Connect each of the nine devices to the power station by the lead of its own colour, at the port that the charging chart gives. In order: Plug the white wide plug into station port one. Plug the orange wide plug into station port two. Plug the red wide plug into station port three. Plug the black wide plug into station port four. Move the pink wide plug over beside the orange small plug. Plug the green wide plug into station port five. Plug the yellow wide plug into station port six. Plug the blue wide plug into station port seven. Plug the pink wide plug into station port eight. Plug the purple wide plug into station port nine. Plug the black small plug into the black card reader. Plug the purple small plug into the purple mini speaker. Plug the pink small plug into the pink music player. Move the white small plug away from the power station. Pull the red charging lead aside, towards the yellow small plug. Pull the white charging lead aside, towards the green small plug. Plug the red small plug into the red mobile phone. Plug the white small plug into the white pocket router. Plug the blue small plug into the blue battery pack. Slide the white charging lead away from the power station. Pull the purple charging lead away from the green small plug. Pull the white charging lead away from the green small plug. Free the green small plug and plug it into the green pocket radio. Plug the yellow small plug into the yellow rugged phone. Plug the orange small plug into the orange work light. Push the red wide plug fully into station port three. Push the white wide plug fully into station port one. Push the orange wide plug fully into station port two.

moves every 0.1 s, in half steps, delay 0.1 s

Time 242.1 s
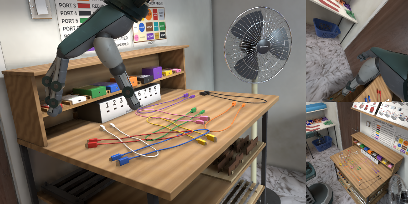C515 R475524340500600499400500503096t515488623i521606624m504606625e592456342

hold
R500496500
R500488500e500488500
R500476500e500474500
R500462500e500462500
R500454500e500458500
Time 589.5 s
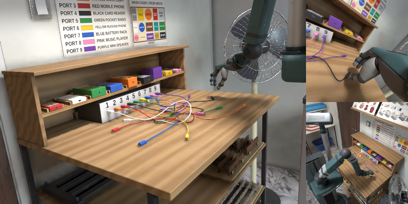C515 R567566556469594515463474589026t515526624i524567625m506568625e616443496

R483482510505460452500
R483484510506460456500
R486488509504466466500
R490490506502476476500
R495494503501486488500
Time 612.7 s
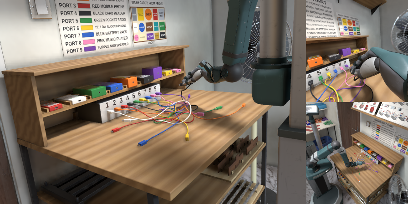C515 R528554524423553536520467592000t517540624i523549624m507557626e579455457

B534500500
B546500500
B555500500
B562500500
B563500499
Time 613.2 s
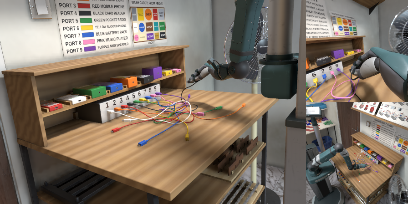C515 R540554538423553536520467592000t517540624i523549624m507557626e590455471

B562500499
B556500500
B548500500
B536500500
B522500500
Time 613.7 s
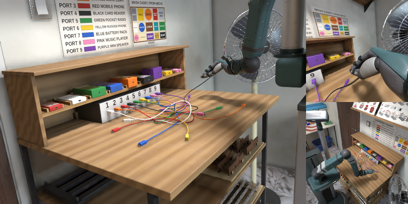C515 R560554564423553536521467592000t517540624i523549624m507557626e610455497

hold
hold
hold
hold
R484500496489500510500
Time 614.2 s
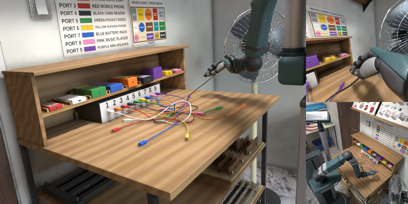C515 R562554567423553536521467592000t517540624i523549624m507557626e612455499

R463498491477500519500
R440496484465502529500
R426494481454504537500
R415494476448506539500t499511496i499497499m499491496
R412494473446508537500t500513495i499496498
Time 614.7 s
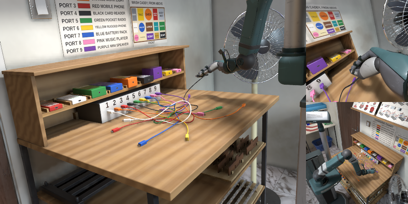C515 R548553563412541524526499597000t517540624i523549624m507557626e606453494

R410494471445510534500t500515494i499495498m499490495
R409494466443512534500t500516494m500489495
R408494464441514531500
R408494462442518530500
R407492460443520526500
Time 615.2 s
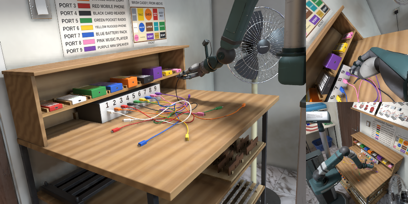C515 R523551555404523518528554579000t517540624i524549624m507557626e598452486

R407492460444520522500
R415498470453518516500
R429506486467514511500
R450508503483508504500
R469508511
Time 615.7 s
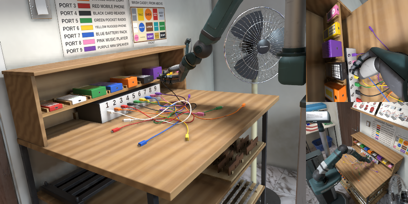C515 R504551548404516525527584548000t517540624i524549624m507557626e592454481

R486506509500500500500t499510496i499497499m498491496
hold
hold
Rm500492496
hold
